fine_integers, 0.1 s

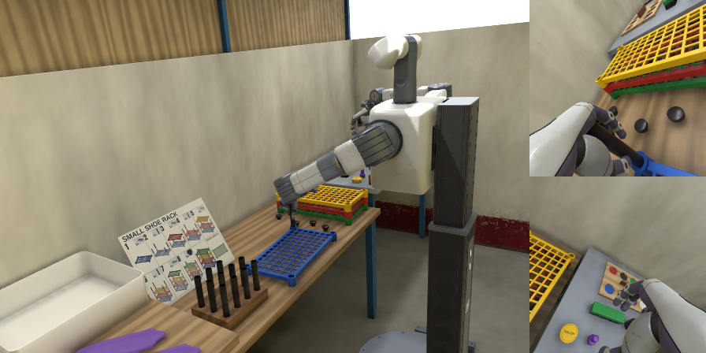R 491 -657 374, 1 0 -100, 98 -20 1, 60, tips 15 9 124, 24 84 125, 6 84 125, -10 40 66, -21 39 60. L 609 -139 95, 12 -13 -99, -69 70 -17, 24, tips 15 -27 124, 24 -66 125, 5 -66 125, -10 -40 60, -22 -40 54. Base. Camera -390 1325 848, 59 -75 -30, -80 -59 -10
49097,-65714,37410,24290,19804,32,5993,1530,913,12422,2407,8418,12541,577,8394,12489,-981,4039,6566,-2096,3871,5970,60862,-13894,9529,-11606,28433,-2492,2365,1489,-2726,12424,2405,-6571,12513,529,-6609,12536,-987,-4026,6004,-2205,-4048,5406,0,0,0

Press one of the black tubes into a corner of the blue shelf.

49624,-65879,37118,24327,19833,-18,6004,1536,923,12425,2407,8511,12530,571,8477,12477,-989,4029,6484,-2060,3866,5973,60694,-13450,7721,-11629,28512,-2017,2023,1489,-2625,12424,2405,-6171,12513,629,-6109,12536,-988,-4034,6584,-2122,-3853,5968,0,-6,-2
